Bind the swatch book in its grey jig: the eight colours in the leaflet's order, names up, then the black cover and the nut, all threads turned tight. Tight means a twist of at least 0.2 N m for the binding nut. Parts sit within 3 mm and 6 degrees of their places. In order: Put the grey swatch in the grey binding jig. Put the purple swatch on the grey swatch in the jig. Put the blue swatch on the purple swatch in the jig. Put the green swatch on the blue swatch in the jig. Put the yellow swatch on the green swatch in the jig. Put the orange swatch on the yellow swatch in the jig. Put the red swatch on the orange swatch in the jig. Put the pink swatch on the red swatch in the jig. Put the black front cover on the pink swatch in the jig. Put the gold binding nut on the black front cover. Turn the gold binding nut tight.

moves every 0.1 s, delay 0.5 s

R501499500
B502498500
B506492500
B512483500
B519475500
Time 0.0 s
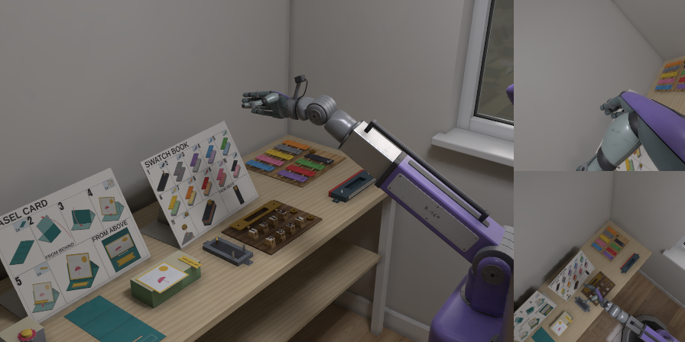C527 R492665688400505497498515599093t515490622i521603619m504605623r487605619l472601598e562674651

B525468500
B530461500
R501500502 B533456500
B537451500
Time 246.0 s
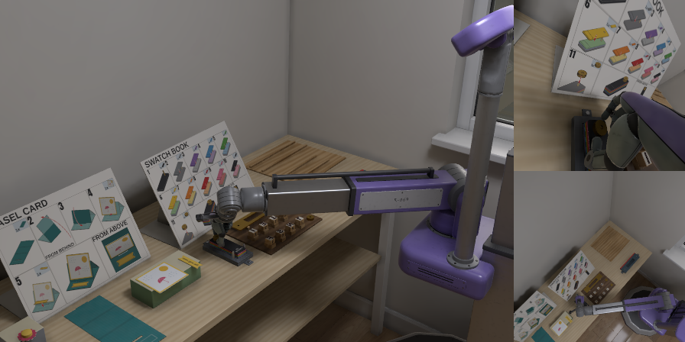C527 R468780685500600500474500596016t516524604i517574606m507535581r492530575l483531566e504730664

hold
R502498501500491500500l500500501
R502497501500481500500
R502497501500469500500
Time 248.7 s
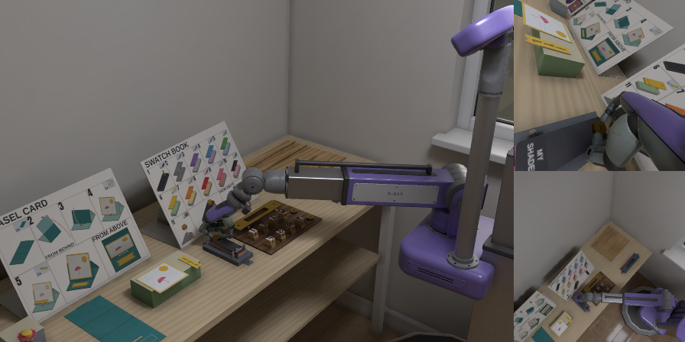C527 R468779686500600500400500503006t518530603i518567604m506535584r492531576l482532568e521730689

Ri501495498m500499496r500499496l501500497
R501500500500502501500t501510496i502490495m500500497r500499496l500501499
R501501500500506501500t502517492i504483490r500500497
R501502500500511500500t502521489i504480487m500501498r500500497l500501500
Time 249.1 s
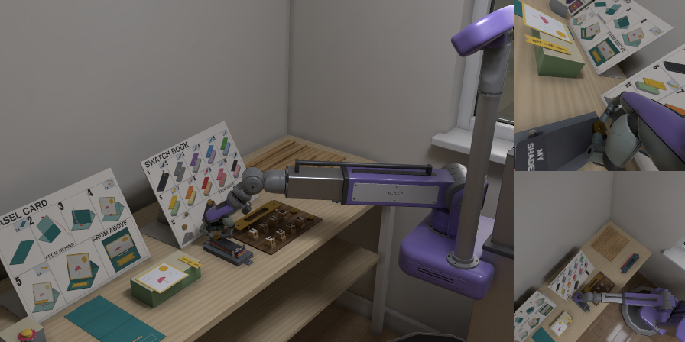C527 R468779686500600500400500503004t517530604i518566605m507532579r492530572l484530563e521730689

R501502500500517500500t503521489i500481489m500500497r500500497l500500499
R501502500500520500500t505523488i498484491m500500497r500500497l500500499
R501502502500521500500m500500497r500500497
R501503503500522499500t508522487r500500497
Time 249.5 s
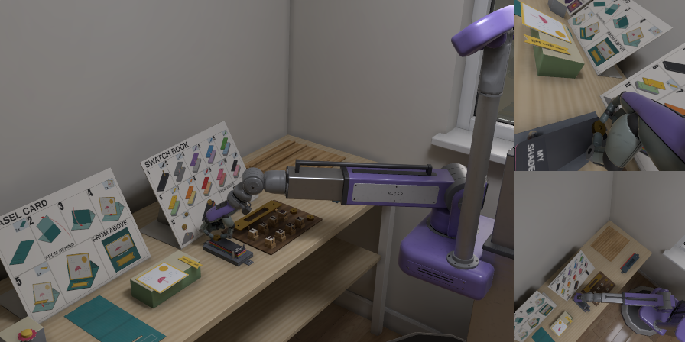C527 R468779686499600500400499505003t517530603i519565604m507532575r492528568l484530559e522730689

R501503504500522499500t506523485i503483491
R502503505501520499500
R503503505501516500500
R503504504500511500500
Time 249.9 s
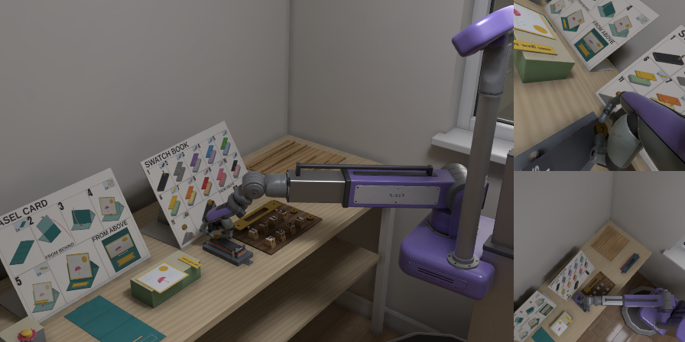C527 R468779685499600500404499527001t513531605i520563603m507532572r492529566l483531557e522730684

Ri502485493l501500500
Rt504522486i502483490
hold
hold
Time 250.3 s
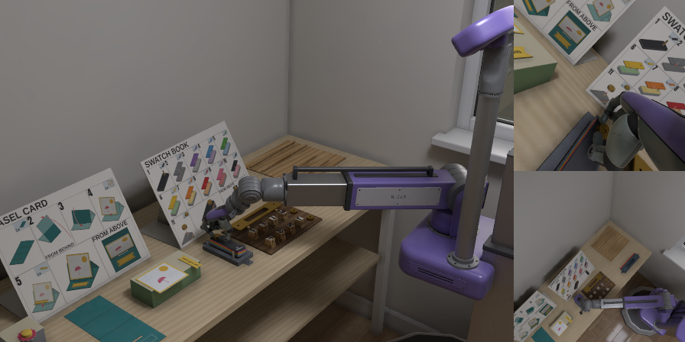C527 R468779685499600500413499550000t516532605i519561602m507532570r492528565l483531557e519730677

Rt503517491i501486493
Rt501506497i500495498r500500499
Rt500499500i501500500r500500501
Rt501499500i501501500r499500500
R502504505t500498500r500500499
Ri500501501r500500499
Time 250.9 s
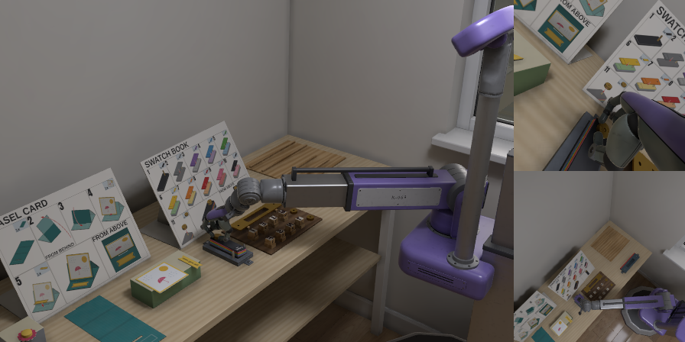C527 R468778685499600500418499557000t516533605i521561602m507532570r492528564l483531557e518730675

Rt498496501i499503500
Rt498491501i498508502m500501505r500500503l500500502
Rt497490502i497510503m500502510l499500508
Rt499494501i496507502m499502511r499502507l499500506
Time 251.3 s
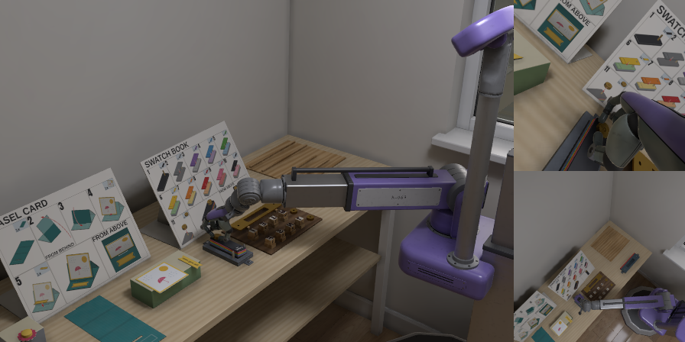C527 R468779685499600500418499558000t517532604i521563602m507532570r492528565l483531557e518730675

Rt500496500i498501501m499503510r499501506l499502507
R501499500t501497500l500501506
R501498500t502498500r500501503l500501506
Rm500501502r500501503
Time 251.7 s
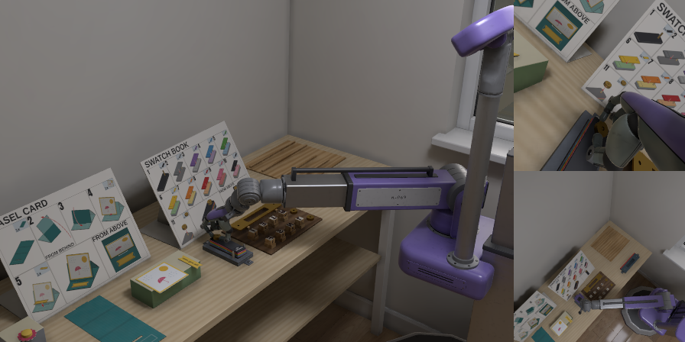C527 R468780686500600500419499558007t516528604i520567603m507532572r493528565l483531557e518731676

R501498500t501501499r500501503
Rt500502499r499501502l500501502
hold
Rt500501500m500500501
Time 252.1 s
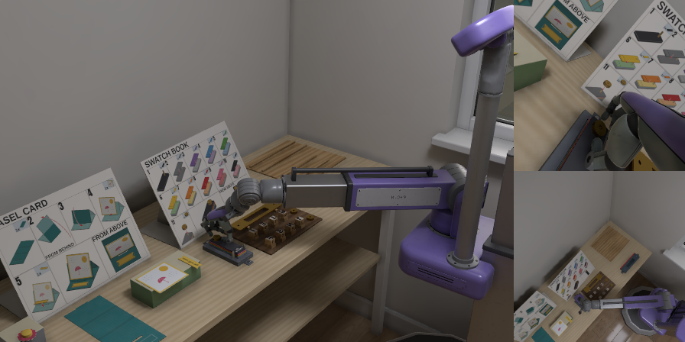C527 R468780686499600500419499558016t515523604i517573605m506535584r492529573l482531565e518730676

Rl501500501
hold
R501498500500496500500
R501498501500489500500
R501498501500483500500
R501499501500480500500
R500500501500484500500
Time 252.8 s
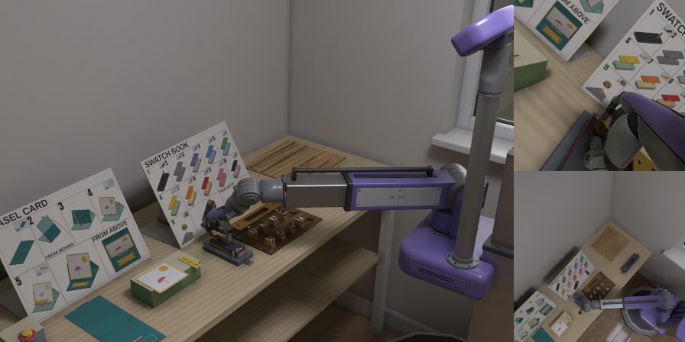C527 R468779686499600500419499558015t517524604i517572605m506536587r491531578l481532570e519730675

hold
hold
hold
Rt500502500i500498500
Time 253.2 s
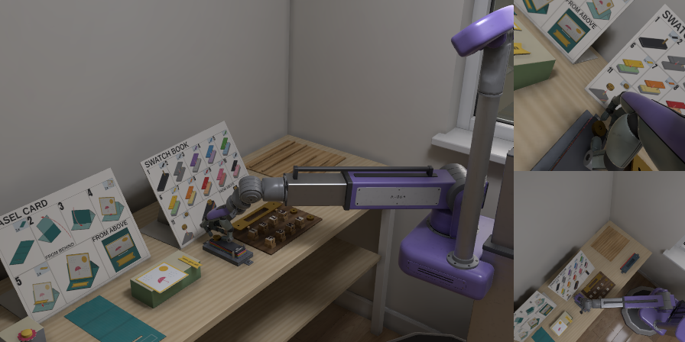C527 R468779686500600501411499547015t517524604i517572605m506536587r491531578l481532571e520730678

Rt501505500i501495500
hold
Ri500495500
Rt500502500i500495499
Rt500502500i501495499
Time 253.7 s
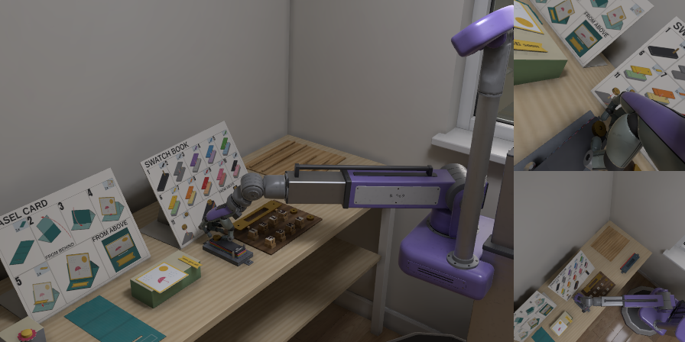C527 R468779686500600501406499534015t517524604i517572605m506536587r491531578l481532571e521730682

Rt499500500i500499500
Rt500500499i500497499m500500499r500500499l501500499
Rt500503498i500495497m500498496r501499496l502499496
Ri501495497
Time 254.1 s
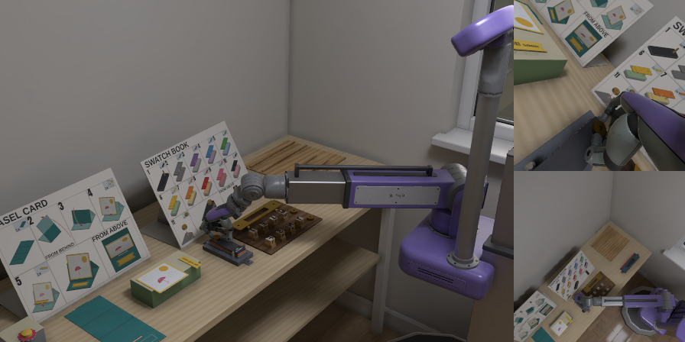C527 R468779686500600501406499534008t518528604i518567605m506536587r491531578l481532571e521730682

Rt500505498i501494497m500498496r500499496l502499496
Rm500498496r500499496l502499496
Rm500498496r500499496l501499496
Rm500499496r500499496l501499496
Rm500499496r500499496l501500497
Rm500499496r500499496l501500497
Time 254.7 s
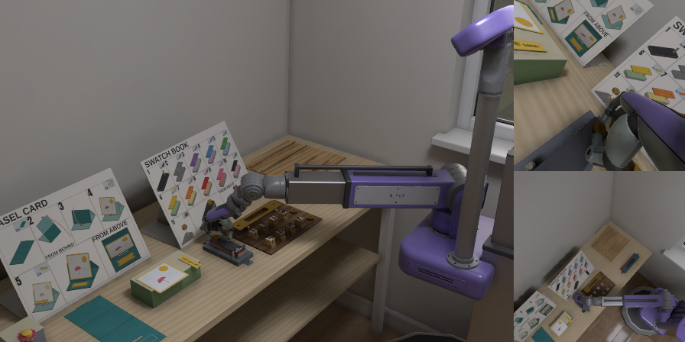C527 R468779686500600500406500534005t518529604i518565605m506534583r492531575l483531567e521730682

R501499500500502501500t501508497i502489495m500500497r500499496l500501499
R501501500500505501500t501514493i503484491m500500498r500500497
R501501500500510500500t502517491i504481488m500500497r500500497l500501499
R501501500500514500500t502518491i504481488r500500497
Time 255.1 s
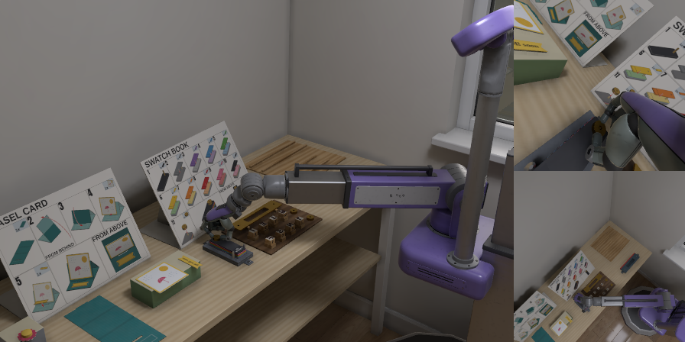C527 R468779686500600500406500534004t518530604i518565605m506532578r492529571l483530562e521730682

R501501500500513500500m500500497r500500497l501501499
Rr500500497l501500499
Rm500501498
hold
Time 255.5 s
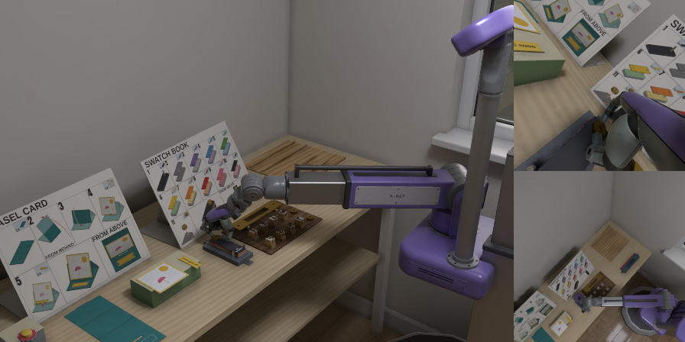C527 R468779686499600500408499538003t518530604i518564605m507532575r492529567l483530559e521730681

hold
R501501500500504501500
R501501500500508501500
R501501500500510501500
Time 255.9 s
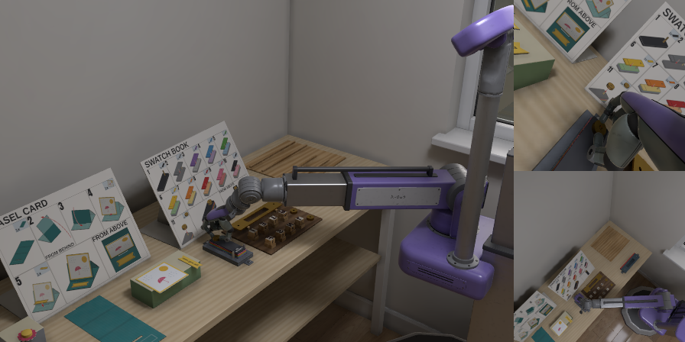C527 R468779686500600500414500551002t516531604i519564605m507532571r493529564l483531557e519730677

R501501501500509500500
R501500501501506500500
Rt507517491
R501501500
hold
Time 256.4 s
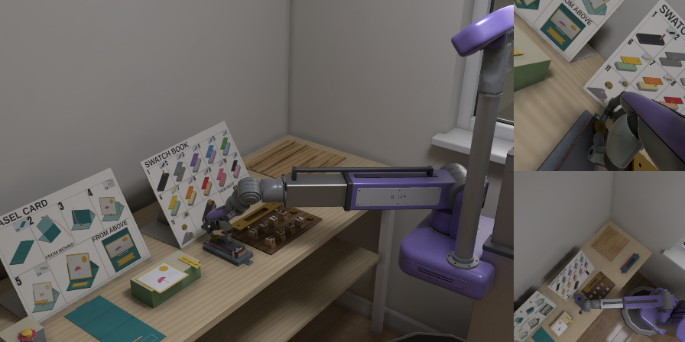C527 R468779686500600500418500557002t515531604i519564605m507533570r493528564l483531557e519730676

hold
R501501500500505501500
R501501500500509501500
R501501500500510500500
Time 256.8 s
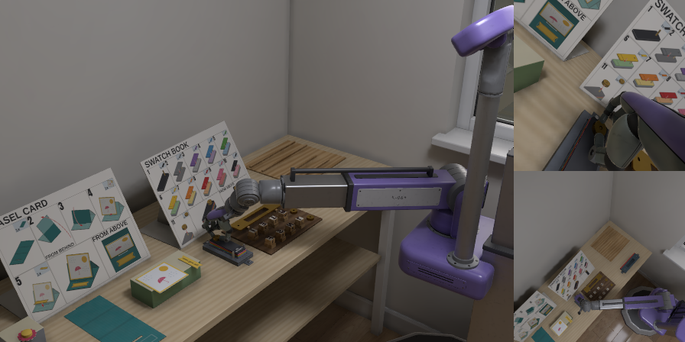C527 R468779686500600501421499562002t515531604i519564605m507533570r493528564l483531557e518730674

R501501500500510500500
R501501500500507501500t509518490i503482489
hold
hold
Ri504483491
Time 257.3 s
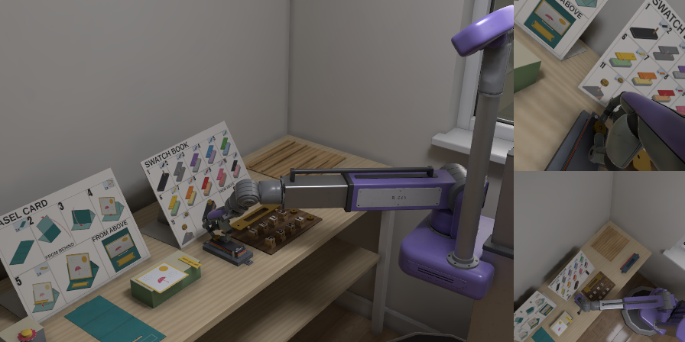C527 R468779686499600501425499566002t514531604i519564605m507533570r493528564l483531557e517730673

hold
R500503499500503500500t508519488i503485493
R500503499500507499500
R500503499500510499500
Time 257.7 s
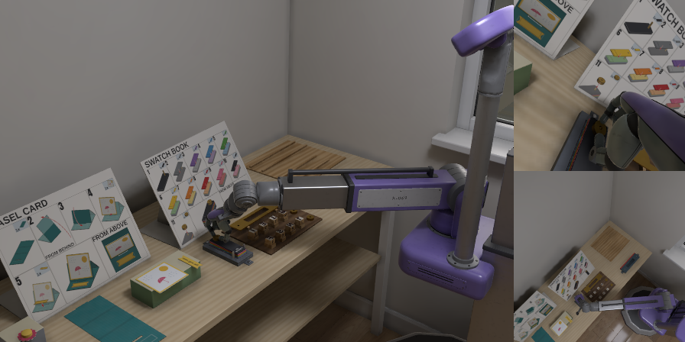C527 R468779686499600500430499572002t514531604i518563604m507533570r493528564l483531557e516730672

R500503499500511500500
R500503499500509500500
Rt509519487
hold
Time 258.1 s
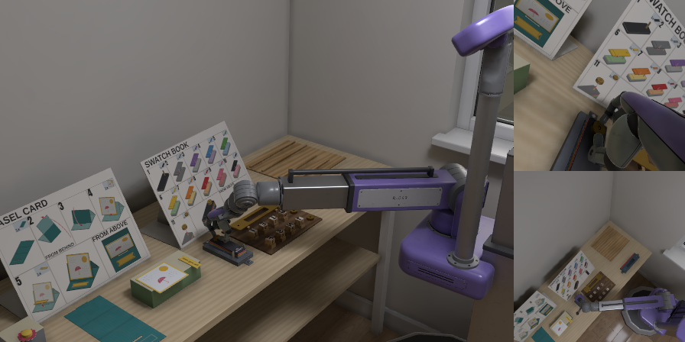C527 R468779686499600501432499573002t515531605i518562603m507533570r493528564l483531557e516730672

Rt510520486i502485494
hold
R500503499499502500500
R500504499499505500500
